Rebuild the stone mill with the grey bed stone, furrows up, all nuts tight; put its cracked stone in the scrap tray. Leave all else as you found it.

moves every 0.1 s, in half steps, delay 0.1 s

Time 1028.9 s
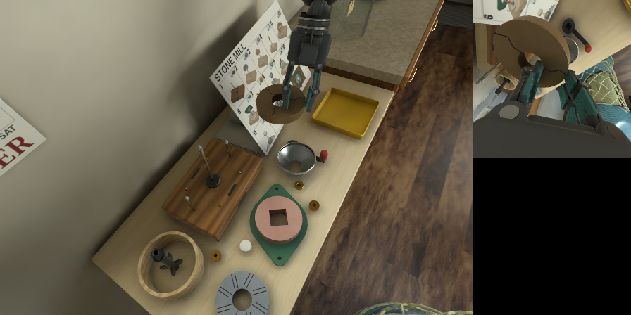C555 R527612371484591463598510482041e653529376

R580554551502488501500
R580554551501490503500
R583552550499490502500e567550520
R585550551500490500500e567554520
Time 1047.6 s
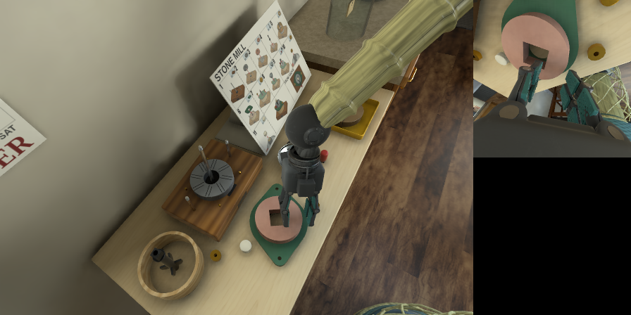C555 R518652314493591459600508503046e614531371

R501526498
R503516499
hold
hold
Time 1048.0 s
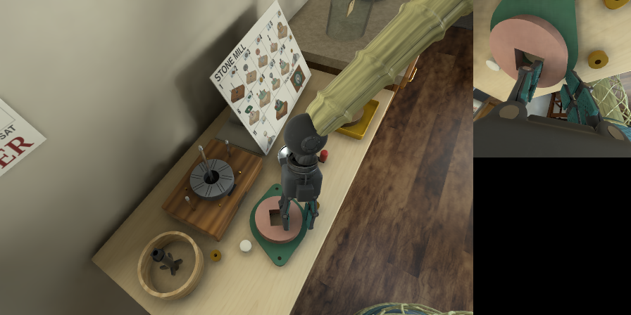C555 R518656314494591459600508503046e612532371

R499500497500500500480
hold
R501500498
hold
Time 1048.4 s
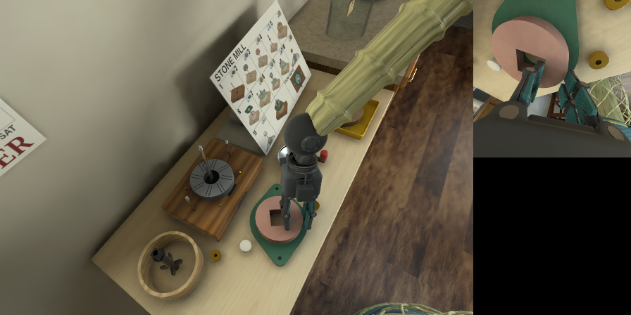C555 R518656314493591459600509503038e612532371

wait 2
R501482498e512498502
R498460499e521488499
R487430506501506503500e528470490
R477406513501514503500e533460483
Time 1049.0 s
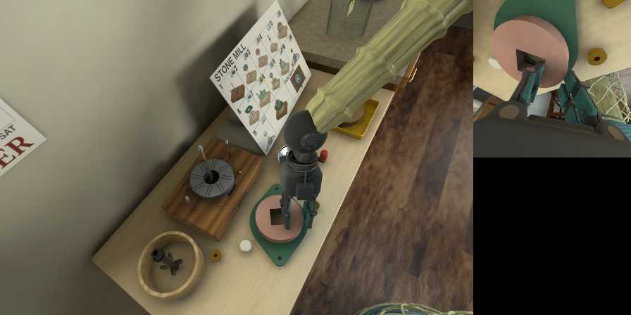C555 R517651314494591459600507502038e615529370

R470394520502518501500e535456478
R465394522502520501500e531458474
R463394524501520503500e526458473
R460394525501520503500e522460471
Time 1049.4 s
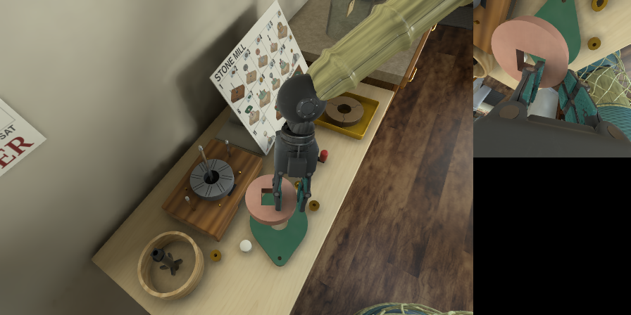C555 R511629318489592461599507488038e622520365

R453398527501522503500e512464470
R446404529501524503500e501468471
R433414531501526503500e486472470
R422428534501526503500e467480471
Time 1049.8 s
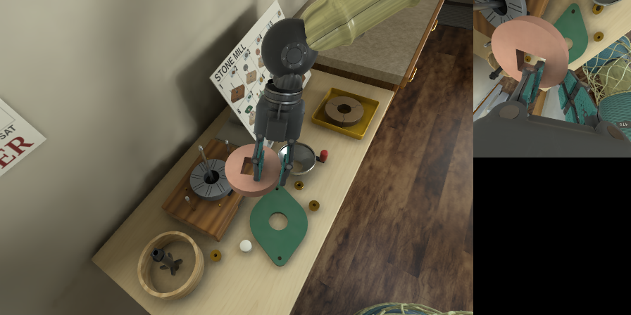C555 R500607325483592464596507471038e621513358

R409450534501524504500e449494475
R403474534501522504500e437504480
R414502531501518504500
R434522523501512504500
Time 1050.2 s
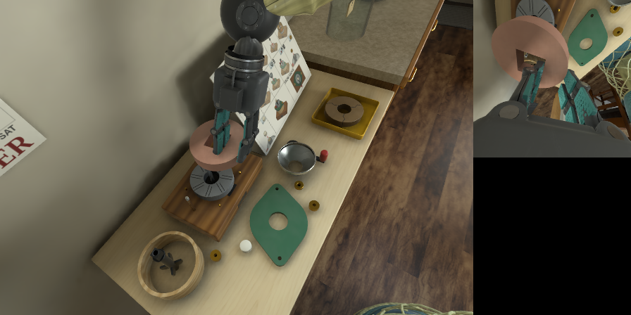C555 R480599332476591467589507455038e608513353

R465546512
R488566505501502503500
R500584500e480530517
R502594501e481536521
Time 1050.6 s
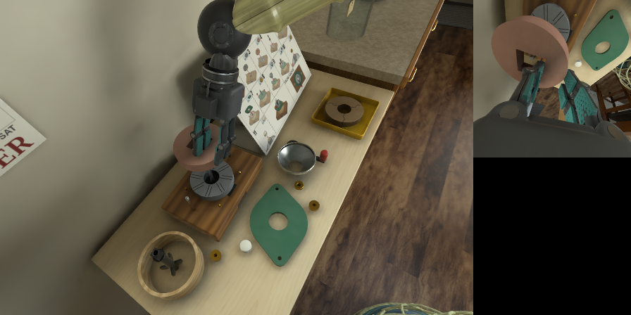C555 R473611334474591468587508452038e601519355

R502596501e477534518
R503592499e476532515
R500572500
R497550503
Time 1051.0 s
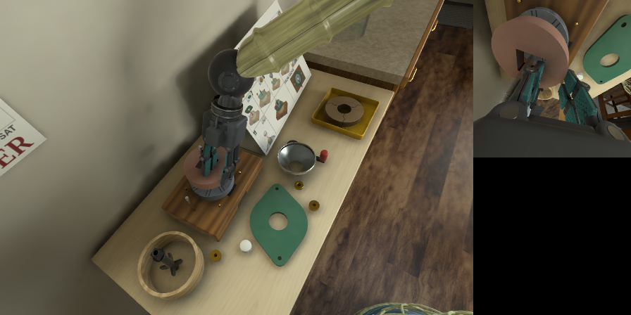C555 R473632334474591468587508452038e595527359

R497524503
R500504500
hold
hold
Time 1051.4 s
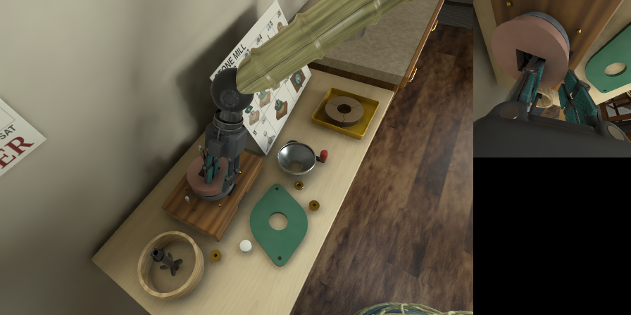C555 R472638335474591468587508451038e593528359

R500494500501500503500
hold
hold
R500498500503500503500
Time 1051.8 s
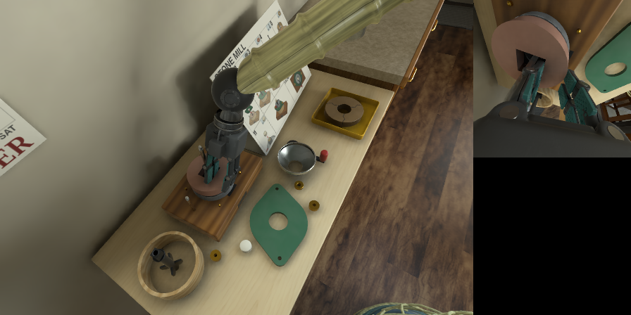C555 R472637335474591468587508452038e593528359

R500500500
R501504498501500503500
R503506499
R502508501
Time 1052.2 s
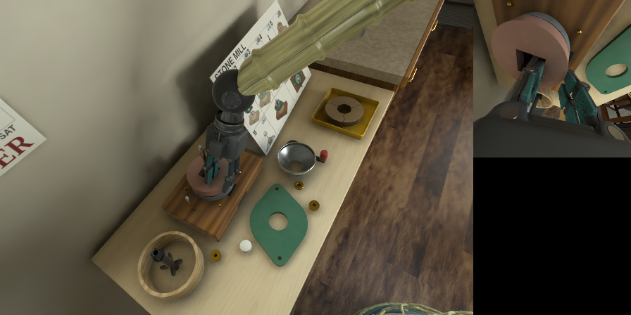C555 R472639335473591469587509452038e593529359

R500504500
R500496500
hold
hold
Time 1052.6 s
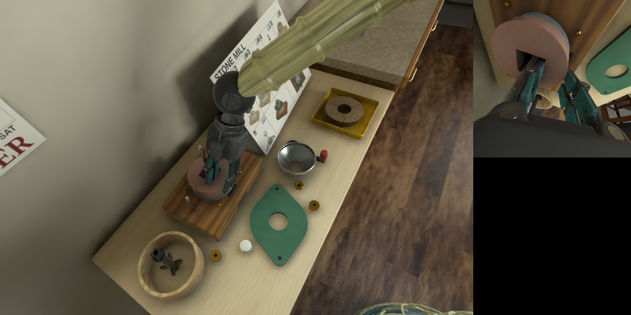C555 R472639335473591469587509451038e593529359

hold
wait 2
R501498498500500500510
R501498498500500500505
hold
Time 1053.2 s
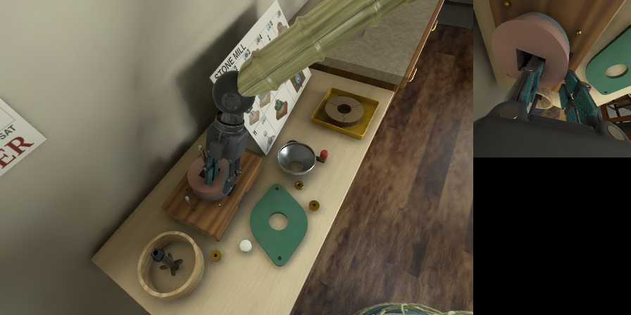C555 R472639335473591468587509451048e593529359

hold
R500500500
R500488500
R501472498
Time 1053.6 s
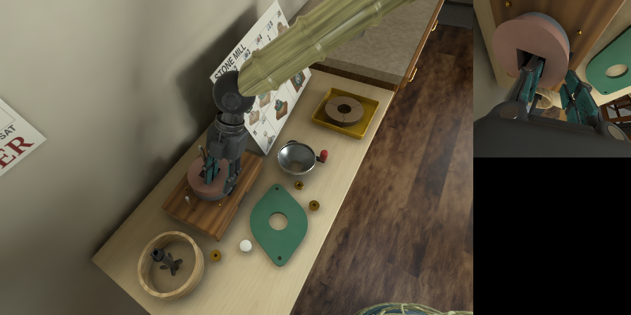C555 R472638335473591469587509452043e593528359

R508456494502500501500
R514446488504496501500
R521440473511486499500e523458476
R522438457518474497493e512452462
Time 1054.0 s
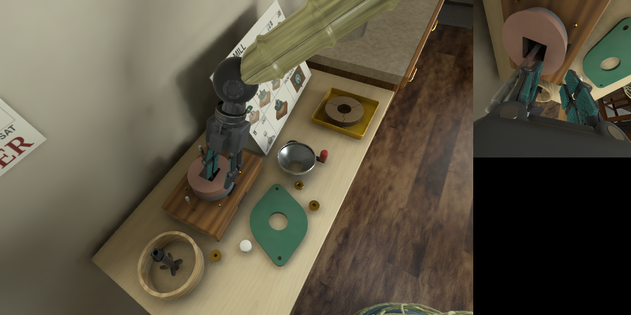C555 R475627332474592471589511456043e598521355

R505444445523468495500e489454448
R482452438523466493500
R452464434521464492500
R432476432521464492500
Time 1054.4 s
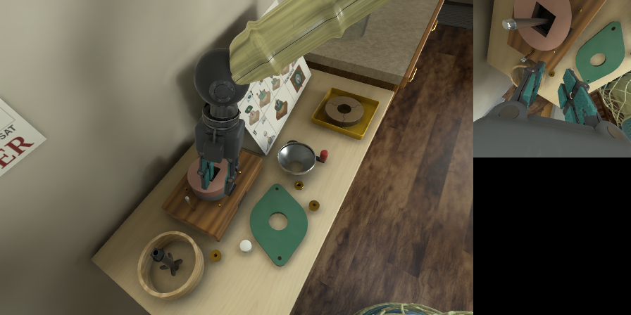C555 R472616319484597481598513482036e591513342

R422488430520466492500e408512428
R420498430517468493500e406526434
R419508432515472492500e408534434
R421516432513474492500
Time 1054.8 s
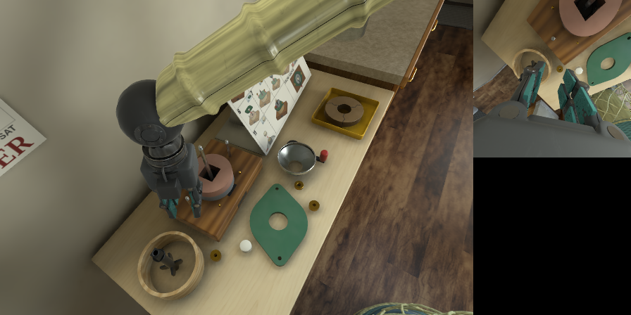C555 R455615304493599492599507508036e570518327

R427524432513474494500
R436532433511476493500
R456534448508482496500e441540454
R475534467505490497500e466530476
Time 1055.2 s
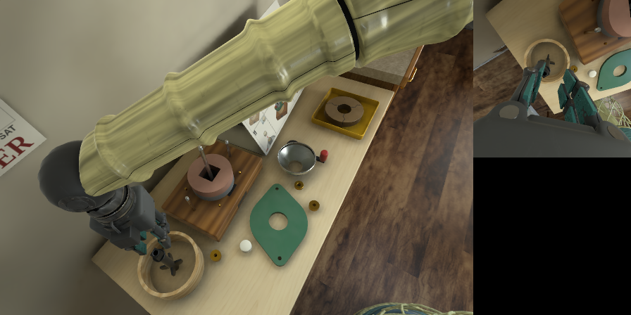C555 R441622290500600499597500525036e554527312

R491518489502496501500e486514491
R499506497
hold
hold
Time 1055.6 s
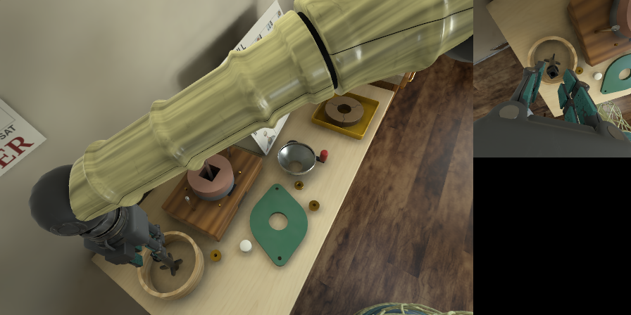C555 R440624288500600500596500527036e552529311

R501512498500496500500
R503526497500492500500
R503532497500492500500
R501530498
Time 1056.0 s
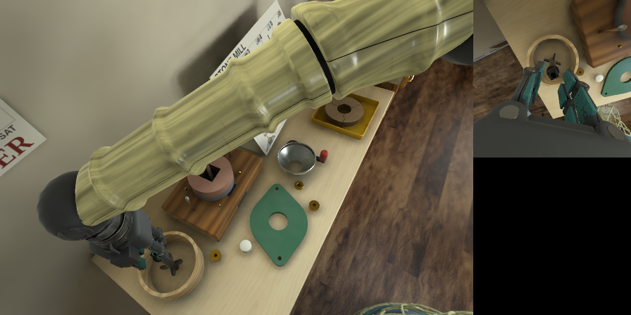C555 R440629288500600500595500531036e551531312

R500526500500498500500
R500520500
R500510500
hold
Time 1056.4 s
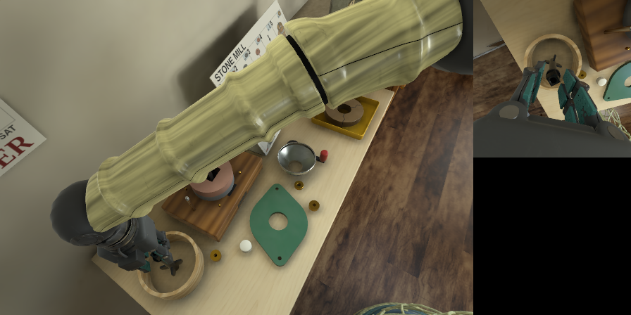C555 R440633288500600500595500532036e550533312

R502500501500500500472
hold
R500500500
hold
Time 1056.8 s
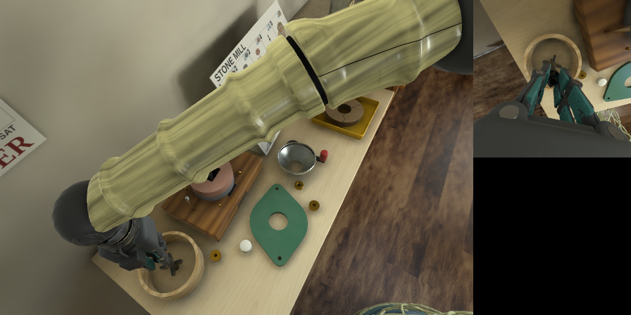C555 R440633288500600500595500532015e550533312

R501496498
R500480500
R501458503e511486506
R511438518e525476514
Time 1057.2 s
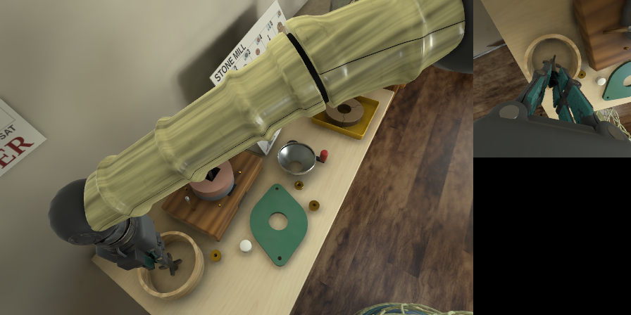C555 R440629288500600500595500532015e551531312

R517422537e536466520
R523412552500502500500e543462524
R524408556e544462525
R521406557500502500500e543466524
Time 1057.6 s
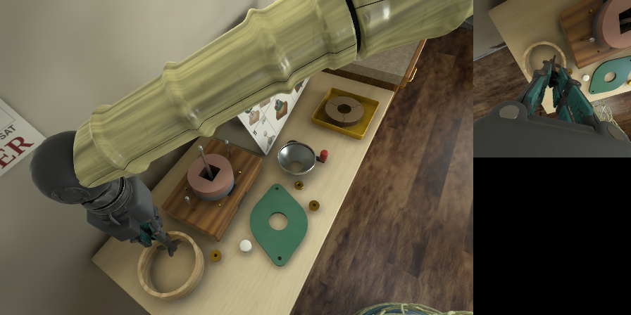C555 R445611298500600500595500532015e559523317

R521406557500504500500e539470521
R522408562500504500500e539472521
R525416565500504500500e539476523
R530422575e542478526
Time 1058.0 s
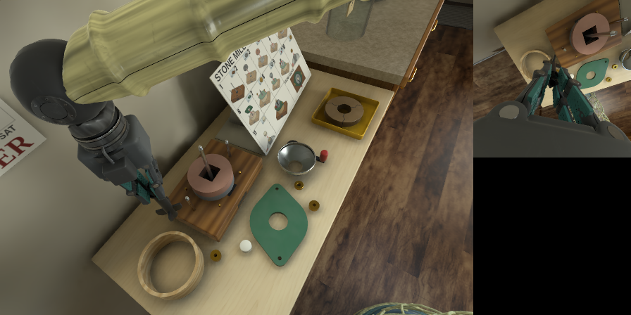C555 R449592312500600500596500529015e568517322

R537434581500502500500e545482531
R542442585e545484536
R544450586501502498500e545486538
R541460581e541490534
